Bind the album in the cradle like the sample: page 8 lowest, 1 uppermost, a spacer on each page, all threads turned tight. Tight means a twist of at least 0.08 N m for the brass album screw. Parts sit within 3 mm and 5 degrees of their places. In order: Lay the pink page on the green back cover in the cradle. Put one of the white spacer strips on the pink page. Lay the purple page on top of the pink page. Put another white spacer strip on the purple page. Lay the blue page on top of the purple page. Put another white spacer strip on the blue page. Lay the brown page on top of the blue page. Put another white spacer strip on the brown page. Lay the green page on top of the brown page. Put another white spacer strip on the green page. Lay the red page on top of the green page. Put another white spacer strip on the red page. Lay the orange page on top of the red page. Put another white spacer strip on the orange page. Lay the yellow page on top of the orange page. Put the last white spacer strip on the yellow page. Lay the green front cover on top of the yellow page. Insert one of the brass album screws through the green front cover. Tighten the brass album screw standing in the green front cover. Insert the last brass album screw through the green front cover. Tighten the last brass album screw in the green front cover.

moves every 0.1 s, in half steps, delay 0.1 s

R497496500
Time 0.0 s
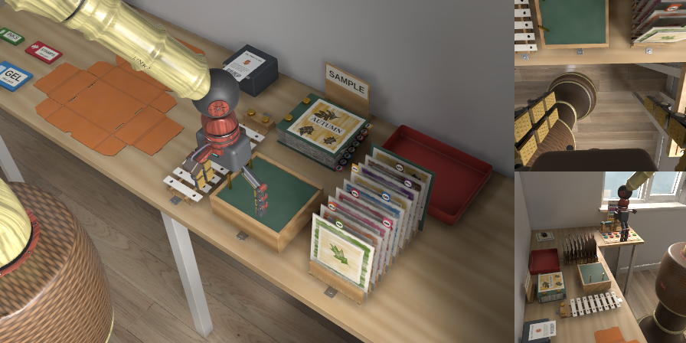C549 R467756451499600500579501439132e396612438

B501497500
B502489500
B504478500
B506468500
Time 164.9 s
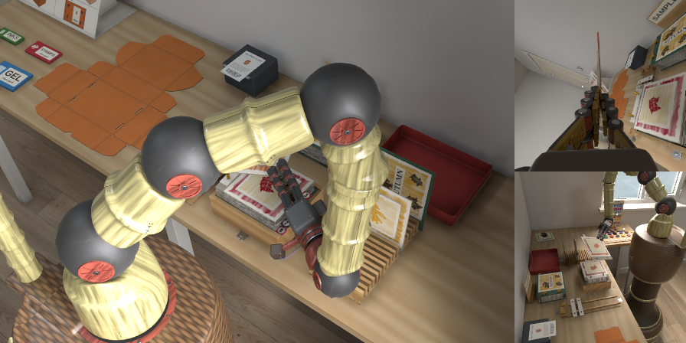C549 R492762472467503594540591511001e515656407

R482564506489520528500
R482564506489520528500
R482562506489520525500
R485558505490518521500
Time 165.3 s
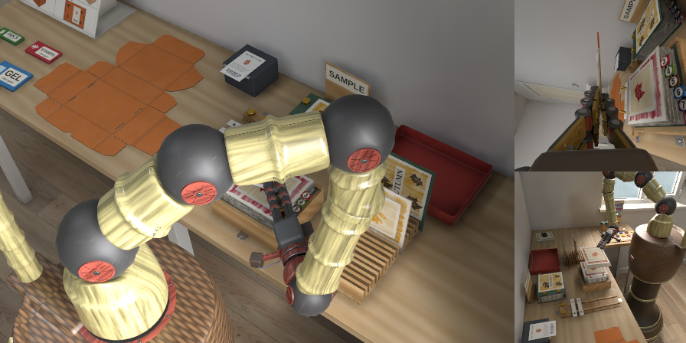C549 R489776473481504598521598500001e521672408

R489550504494510513500
R494538500498504506500
R497520500
hold
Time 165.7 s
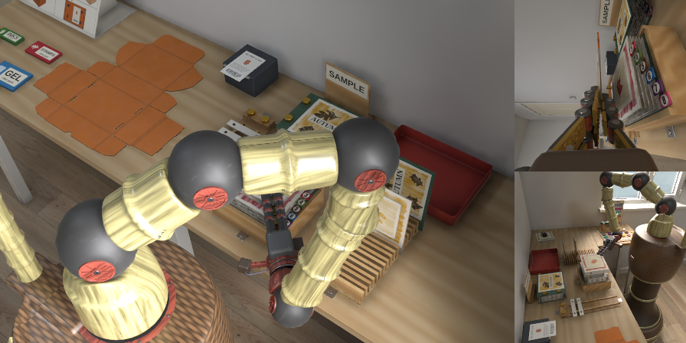C549 R487788474489507599509599494001e524684410

hold
R497496497500500500500
R498498499
R497500500
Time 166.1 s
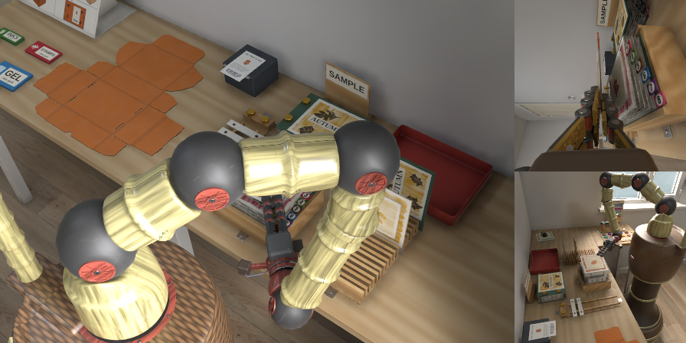C549 R487789474489508599509599493001e524685410

R497504503
R497506500
R497506500
R496510499
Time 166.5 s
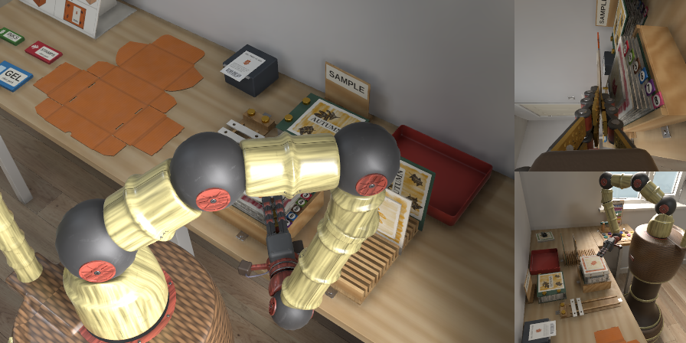C549 R487790474489507599509599494001e524686410

R496512499
hold
R497500500
hold
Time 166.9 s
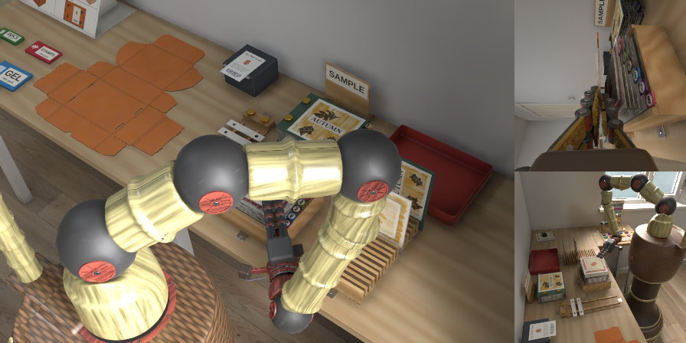C549 R487793474489507599509599494001e525689410

hold
R497508500
R497518500500500500510
R497514500500500500503
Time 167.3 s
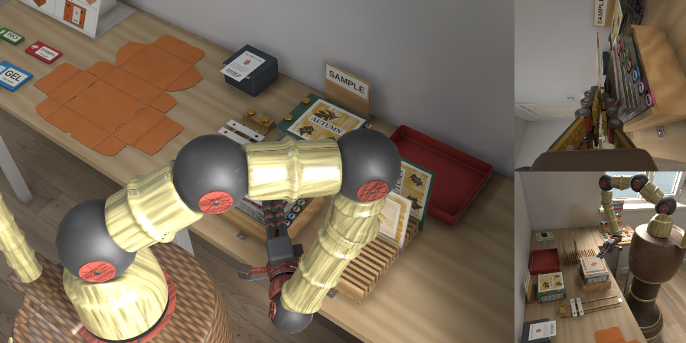C549 R487793474489507599509599494001e525690410

hold
hold
hold
hold
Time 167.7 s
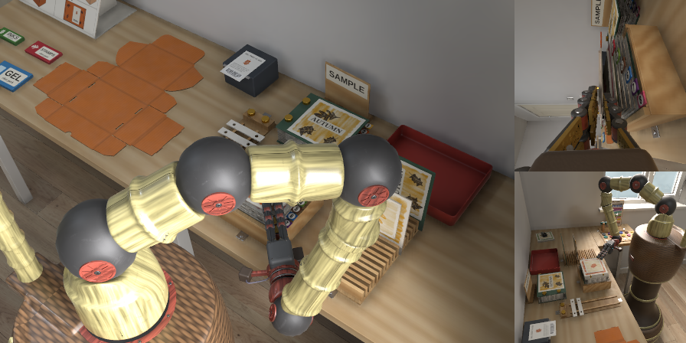C549 R487796474489507599509599494009e525692410

hold
hold
hold
hold
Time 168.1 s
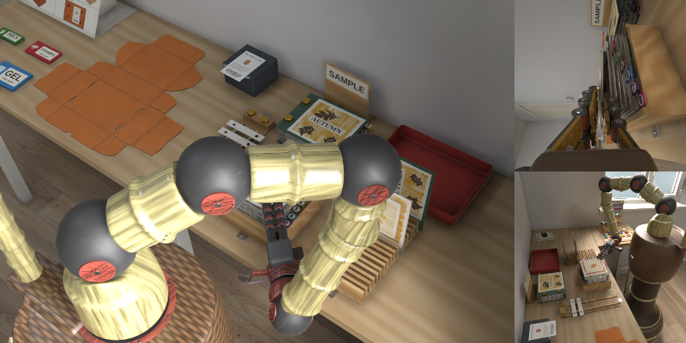C549 R487796474489507599509599494008e525692410

R503498487
R511498472
R515496461
R515496455
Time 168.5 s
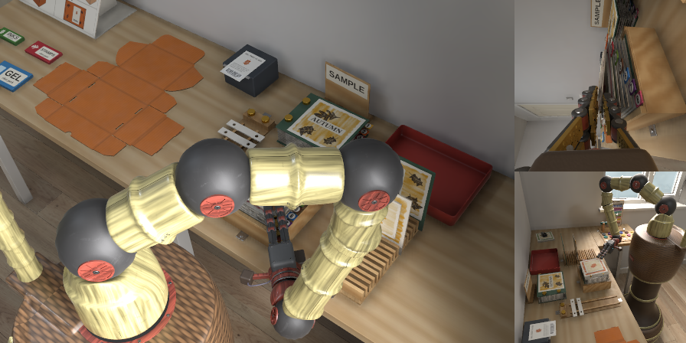C549 R488796471489507599509599494008e525692406

R512496449
R506488453498498499500
R499456483487494494500
R489424519476490488500
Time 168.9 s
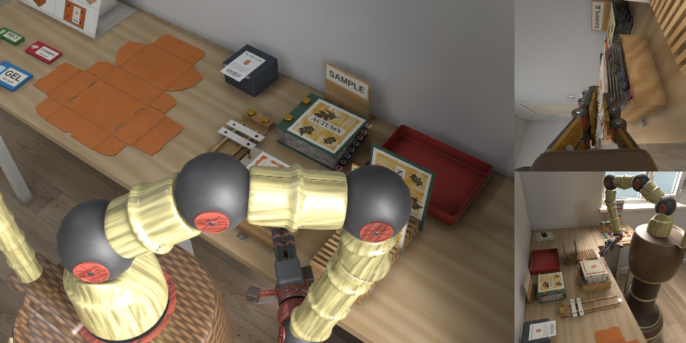C549 R491795461489508599509599493008e526690392

R482420545471488485500
R480432551471486485540
R479446561471486485540
R476460574471486485540
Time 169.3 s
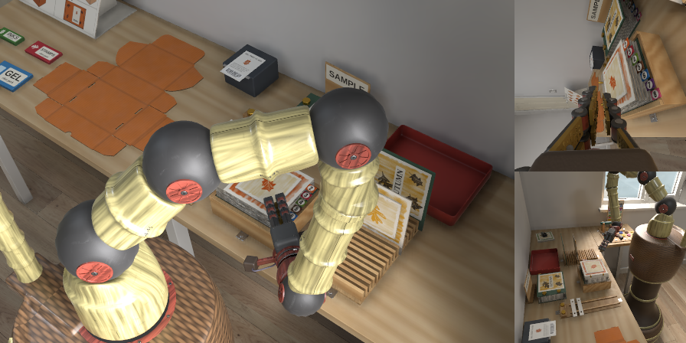C549 R488780468483529594520595475008e515658405

R473472587470486482540
R469482595470486482540
R466488595471488485540
R467490593471488485540
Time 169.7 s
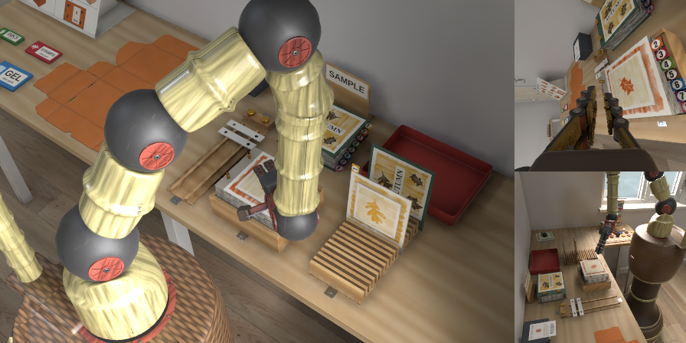C549 R483774487478552583534583457016e493635427

R470492590472488484540
R472496592472488484540
R473502590471488485540
R471506589469486484540
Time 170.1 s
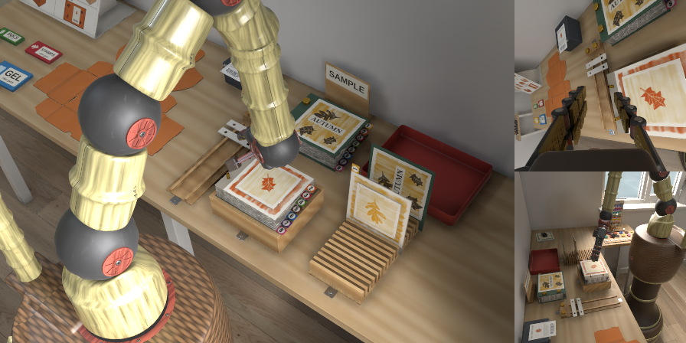C549 R476774507479571567548567443050e471624443

R471512589471486485540
R473514587473488485540
R476514577475490486540
R481512565479492487540
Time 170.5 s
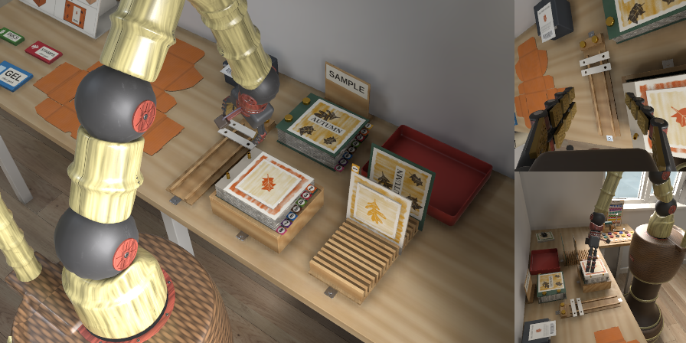C549 R470777527481587546560547436086e458624456

R482514558481492489537
R480516557482492490500
R480516560482492490500
R480522560479492490500
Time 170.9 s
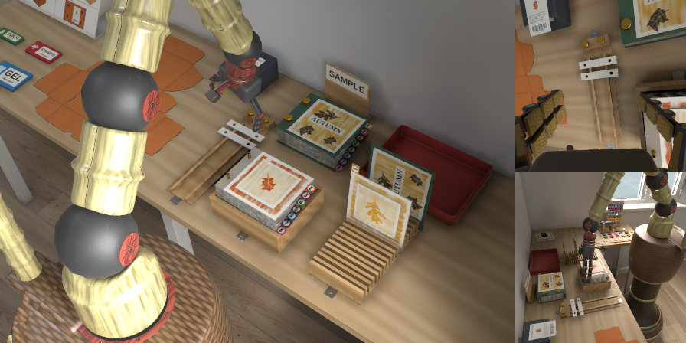C549 R465781542487594530568531434121e451629467

R482534555478492489500
R485548545479492487500
R491556532484492488500
R494564519487494491500
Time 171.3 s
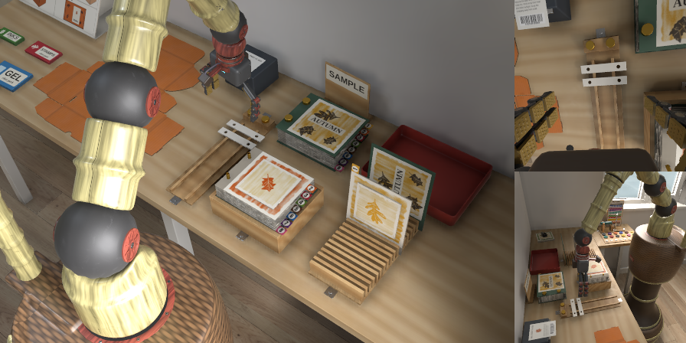C549 R461789555493599513574514435132e446641481

R498574506490496494500
R501580496491496495500
R501580493493496496500
R499564492495496496500
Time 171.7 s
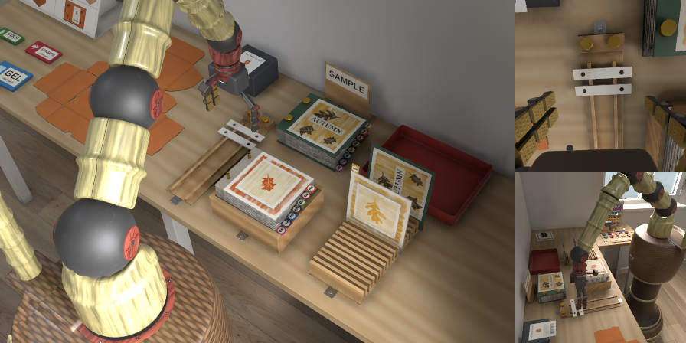C549 R461805558498600502577503437132e445655491

R500530494
R500502497
hold
R501496496500500500500
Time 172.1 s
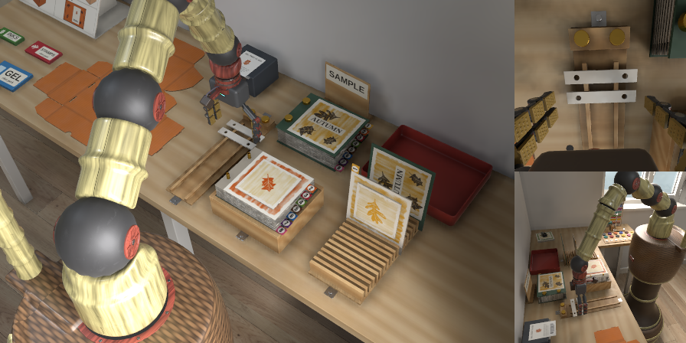C549 R461814557500600500579500438132e445662494

hold
hold
hold
hold
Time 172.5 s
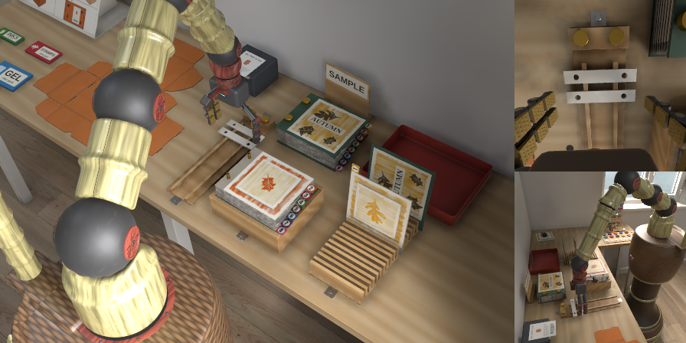C549 R461815557500600500579500438132e445662494

R501494496
R502494494
hold
hold
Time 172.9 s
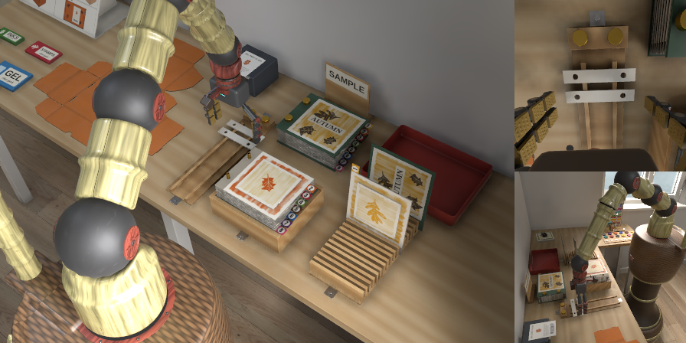C549 R461814557500600500579500438132e445662494

hold
R500510500
R501524498
R500530497
R500526497
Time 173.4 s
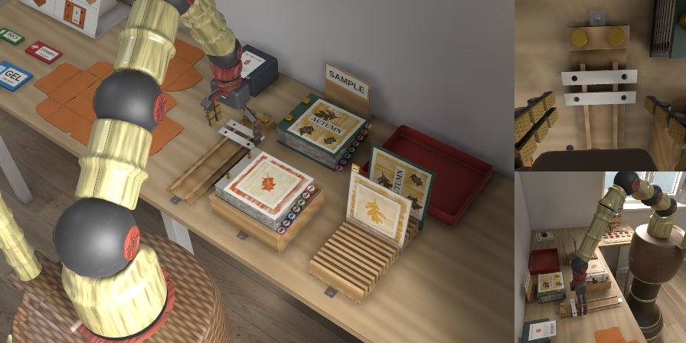C549 R461817557500600500579500438132e445665495

R498514496
hold
hold
R500496497500502500480
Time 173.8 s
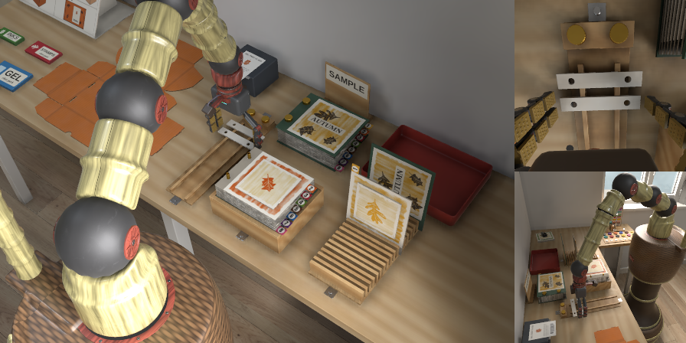C549 R461821557500600500579500438132e445667496

R501496498
hold
hold
hold
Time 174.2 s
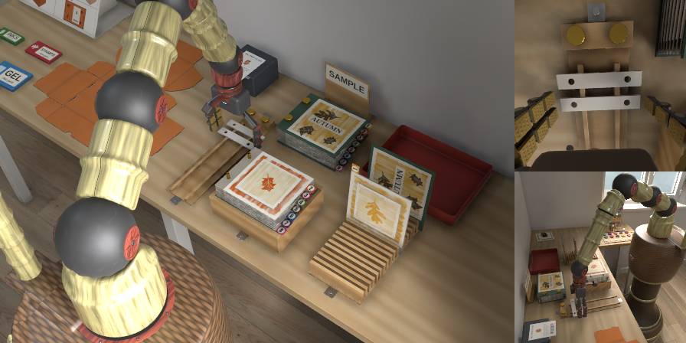C549 R461821557500600500578500437131e445668496

hold
hold
hold
hold
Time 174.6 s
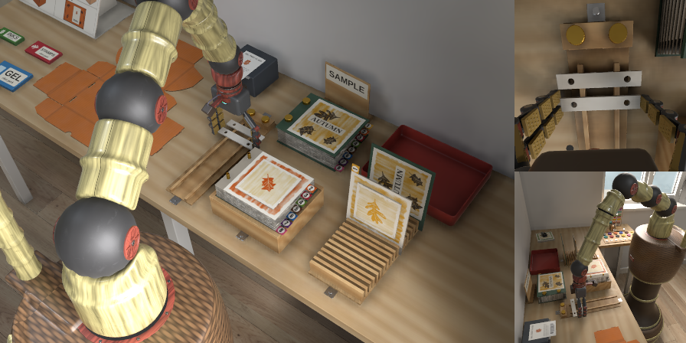C549 R461821557500600500578500437119e445668496

R500496497500500500490
hold
hold
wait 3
R500478497500498500500
